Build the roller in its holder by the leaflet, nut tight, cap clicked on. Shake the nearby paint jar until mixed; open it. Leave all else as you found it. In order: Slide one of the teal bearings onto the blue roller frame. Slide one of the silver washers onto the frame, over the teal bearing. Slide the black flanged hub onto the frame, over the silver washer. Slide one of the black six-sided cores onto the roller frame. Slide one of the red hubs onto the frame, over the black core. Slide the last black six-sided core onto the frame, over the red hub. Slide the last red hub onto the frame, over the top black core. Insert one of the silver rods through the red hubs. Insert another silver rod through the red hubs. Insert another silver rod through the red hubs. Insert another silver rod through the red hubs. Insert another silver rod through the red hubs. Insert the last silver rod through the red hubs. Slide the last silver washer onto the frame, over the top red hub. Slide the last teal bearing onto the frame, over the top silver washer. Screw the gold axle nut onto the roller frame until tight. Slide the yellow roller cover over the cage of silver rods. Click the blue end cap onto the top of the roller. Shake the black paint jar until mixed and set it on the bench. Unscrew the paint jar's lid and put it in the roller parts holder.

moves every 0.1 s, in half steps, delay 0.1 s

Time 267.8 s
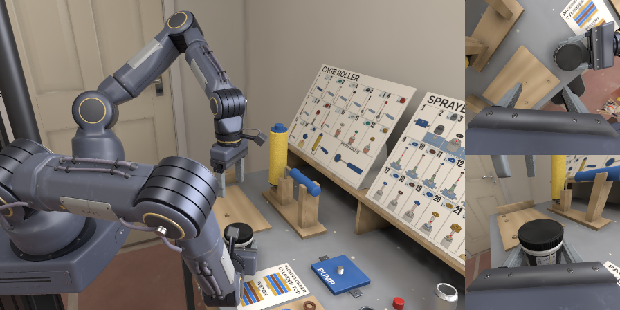C524 R502647443516525596599500484071e481561356 L498618460500600500445500416084e466521524

L516516408500542500500
L513534425500536500500
L509548450499524498500
L503540473499512498500
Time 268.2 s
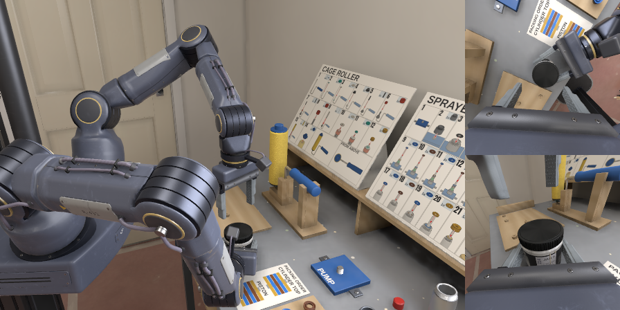C524 R502647443516525596599500484071e481561356 L501624442500600501424500436084e477530510

L500520493499504498500
L498508501
hold
hold
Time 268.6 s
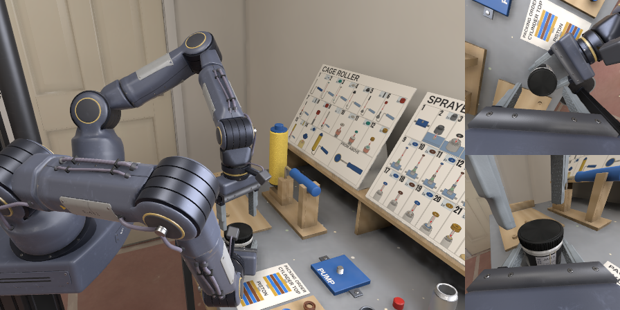C524 R502647443516525596599500484071e481561356 L502628440500600500421500438084e479534506

hold
hold
L498526501e510522500
L500552503500498503500
L500548503
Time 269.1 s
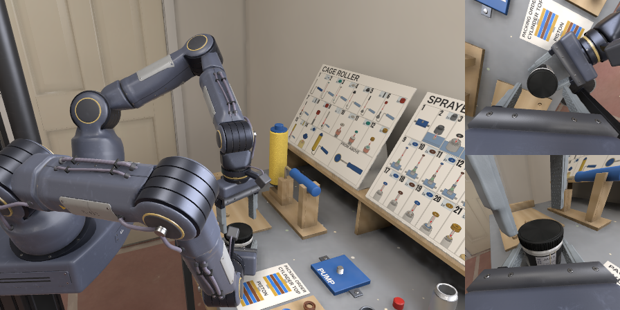C524 R502647443516525596599500484071e481561356 L501632440500600500421500438084e480535506

L498526501
L497512500
hold
hold
